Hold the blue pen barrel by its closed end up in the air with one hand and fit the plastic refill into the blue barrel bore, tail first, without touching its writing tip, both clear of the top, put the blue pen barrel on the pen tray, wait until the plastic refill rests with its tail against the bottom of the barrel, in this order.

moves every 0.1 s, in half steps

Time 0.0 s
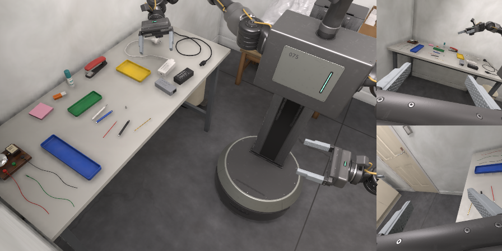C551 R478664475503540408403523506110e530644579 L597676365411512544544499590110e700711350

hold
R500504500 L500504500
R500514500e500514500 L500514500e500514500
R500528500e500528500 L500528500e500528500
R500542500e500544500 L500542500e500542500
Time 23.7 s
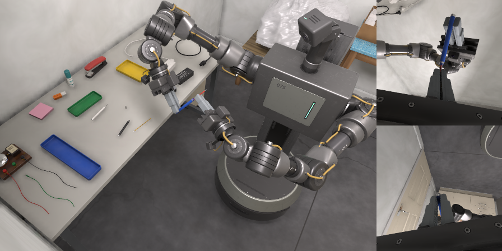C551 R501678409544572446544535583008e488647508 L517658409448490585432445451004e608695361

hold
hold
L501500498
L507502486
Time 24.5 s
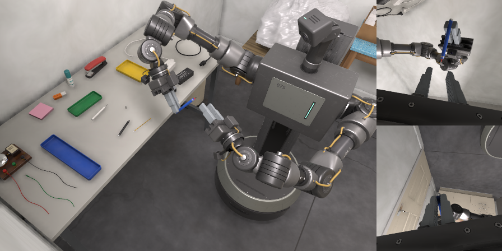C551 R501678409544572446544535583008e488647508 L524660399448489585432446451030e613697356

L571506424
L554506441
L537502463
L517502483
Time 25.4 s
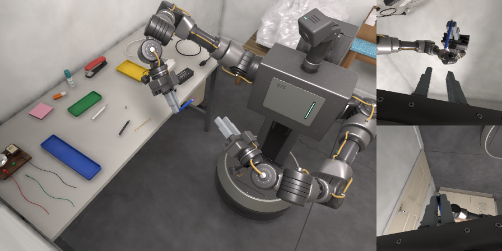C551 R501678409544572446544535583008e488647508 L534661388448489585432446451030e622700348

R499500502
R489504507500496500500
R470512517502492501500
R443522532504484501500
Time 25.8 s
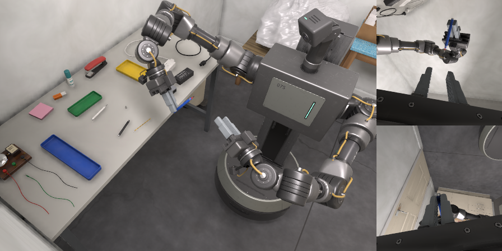C551 R499679410545572447542535584008e489647508 L534661388448489585432446451030e622700348

R420534545505478504500
R403540554507472505500
R396546556510470508500
R394546557511468510500
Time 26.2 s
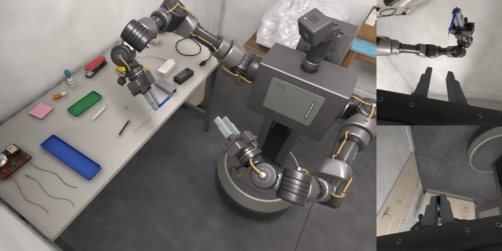C551 R482686420551575458527532591007e492640501 L534661388448489585432446451030e622700348

R394544557512468515500
R393544559513466517500
R392544561516464521500e515502397
R395544559516464521500e496524435
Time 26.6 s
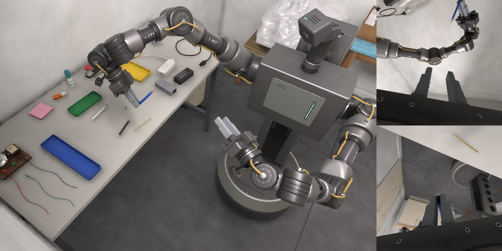C551 R463694430551582475504527596007e497634478 L534661388448489585432446451030e622700348

R399544559515464523500e483536464
R403544556514466524500e474546473
R406544553514466526500e470554472
R408544547514468526500
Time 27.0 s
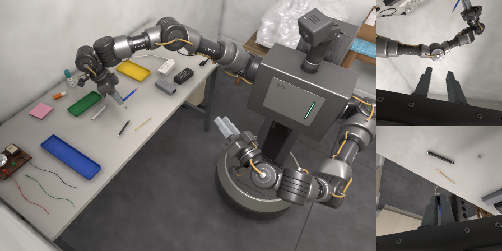C551 R442703442540592496476515596007e493642472 L534661388448489585432446451030e622700349

R411542546514468526500
R411542544513468528500
R414540543511468528500
R415540541510468529500
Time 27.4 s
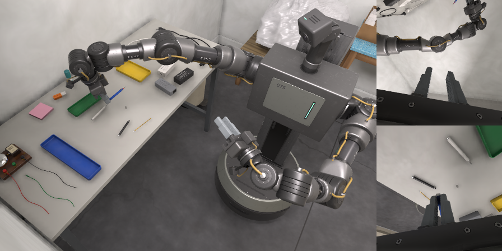C551 R428709449525596509458503590008e488654468 L534661388448489585432446451030e622700348

R418540538510468529500
R419540536510468531500
R420538532508468531500
R420538532507468532500
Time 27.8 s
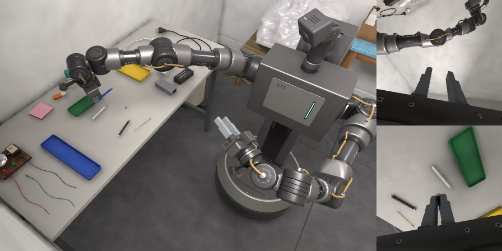C551 R411717456502598518439487578007e485662467 L534661388448489585432446451030e622700348

R422538531507470532500
R426540528505470532500
R429538525505470534500
R430540521505470534500
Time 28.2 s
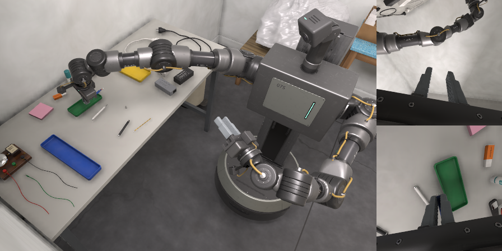C551 R397724462478595520430470564007e484664468 L534661388448489585432446451030e622700348

R434540518503470533500
R437542515503470533500
R444542513502472530500
R456534509501478526500
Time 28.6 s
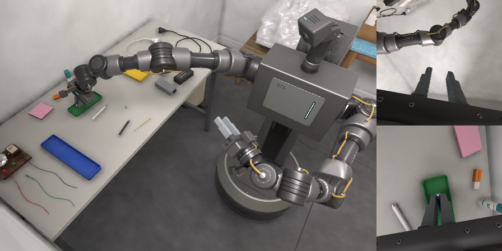C551 R386732464457589516426455550007e485665466 L534661388448489585432446451030e622700348

R470522506499486519500
R484512503
hold
hold
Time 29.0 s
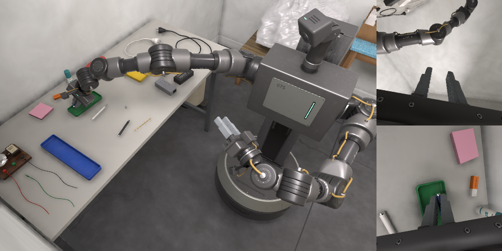C551 R383734465451586514427450547007e484667465 L534661388448489585432446451030e622700348

hold
hold
R502504501497500501500e503488503
R501508503497500503500
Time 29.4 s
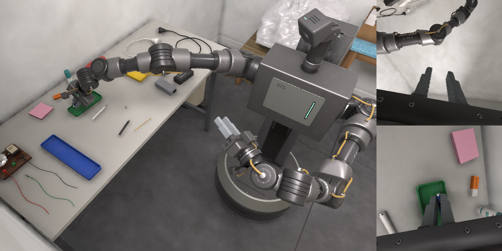C551 R383734465450586513427451548007e484666465 L534661388448489585432446451030e622700348

R503510503494500504500
R503512503496500505500
R504512501494500504500
R501512503494500504500e501490509
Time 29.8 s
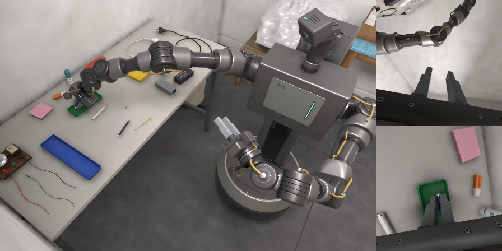C551 R384737465448585511429450549007e485664465 L534661388448489585432446451030e622700348

R501510503494500504500e501488513
R501510503494500504500
R502508501
R501506498
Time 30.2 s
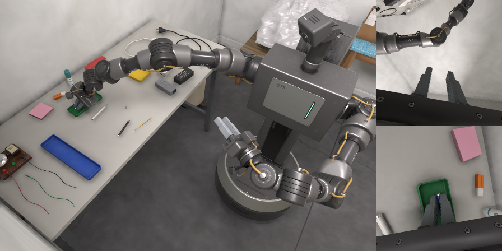C551 R384739466446584508430450551007e485662467 L534661388448489585432446451030e622700348

R501504498e498500506
R500504500e497500508
R500504500e497500509
Re498502506
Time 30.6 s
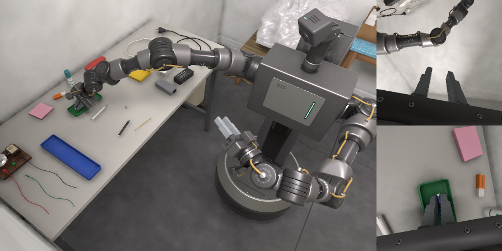C551 R384739466446584508430450551007e485663468 L534661388448489585432446451030e622700348

R500500500
hold
hold
hold
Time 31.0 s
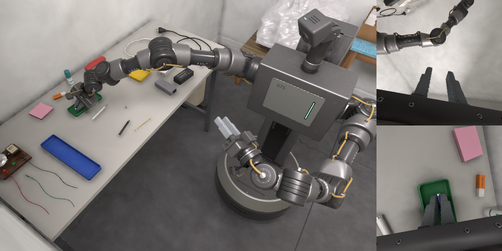C551 R384739466446584508430450551007e485663469 L534661388448489585432446451030e622700348

hold
hold
R502498501500500500510
R502496501500500500508
R500494500500500500513
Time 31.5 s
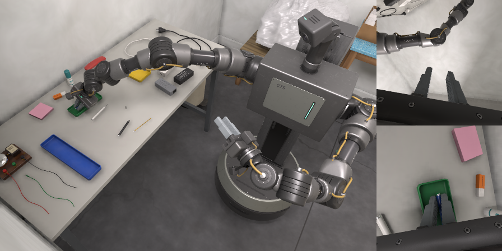C551 R384739466446584508430450551017e485662469 L534661388448489585432446451030e622700348

hold
R500498500
hold
hold
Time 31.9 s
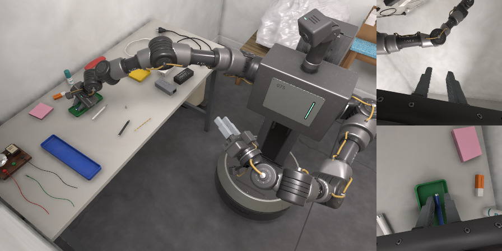C551 R384738466446584508430450551020e485662469 L534661388448489585432446451030e622700348

R500492500
R503482499
R504460500500500500503e507470511
R506438500500500500510e509458521
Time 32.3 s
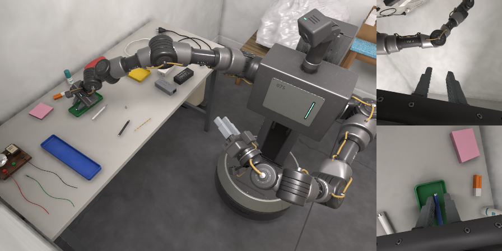C551 R384736466446584508430450551023e485660469 L534661388448489585432446451030e622700349

R504414500e512452526
R502400501500500500507e515454518
R501396498e516458508
R500404500e516466504
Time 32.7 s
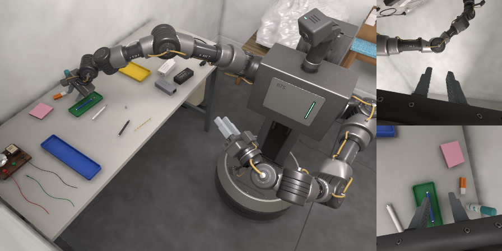C551 R385718466446584507430450551037e488651473 L534661388448489585432446451030e622700349

R500426500
R500450500
R500476500
R500490500500500500503
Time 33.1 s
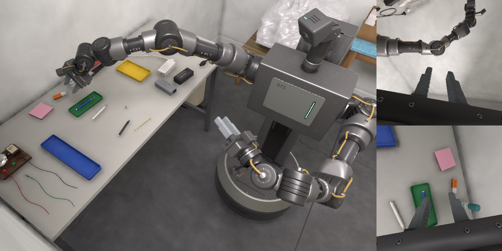C551 R385708466446584508430450551037e490647473 L534661388448489585432446451030e622700348

hold
hold
hold
hold
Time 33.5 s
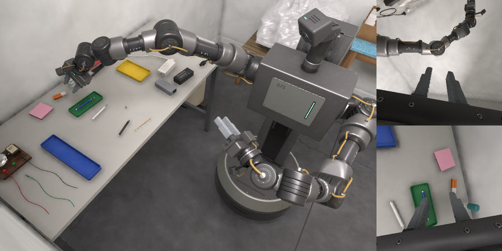C551 R385707466446584508430450551040e490647473 L534661388448489585432446451030e622700348

hold
hold
hold
hold
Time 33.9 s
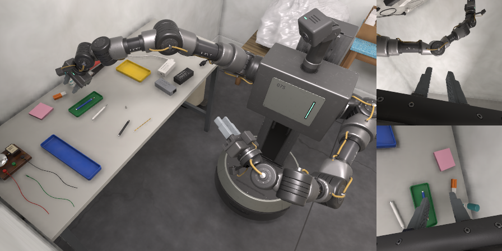C551 R385707466446584508430450551040e490647473 L534661388448489585432446451030e622700348

hold
hold
hold
hold
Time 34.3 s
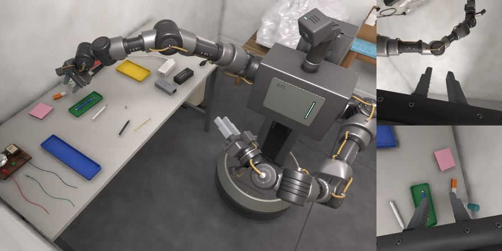C551 R385707466446584508430450551040e490647473 L534661388448489585432446451030e622700348

hold
hold
hold
hold
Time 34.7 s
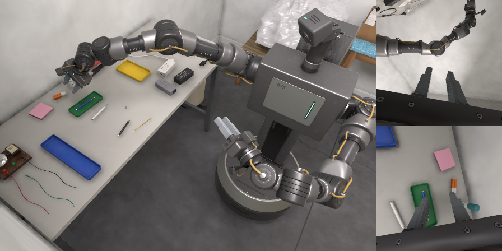C551 R385707466446584508430450551040e490647473 L534661388448489585432446451030e622700348

hold
hold
hold
hold
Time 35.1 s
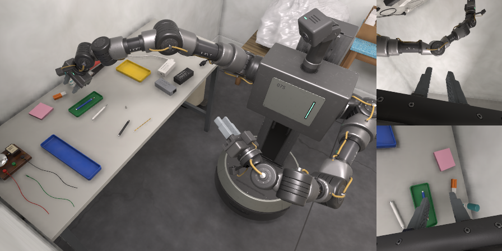C551 R385707466446584508430450551040e490647473 L534661388448489585432446451030e622700348

hold
hold
hold
hold
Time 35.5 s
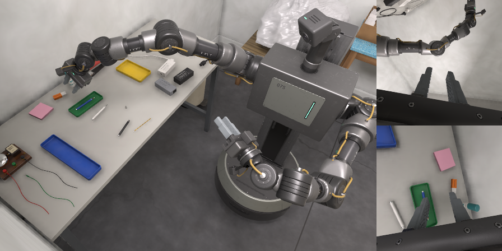C551 R385707466446584508430450551040e490647473 L534661388448489585432446451030e622700348

done
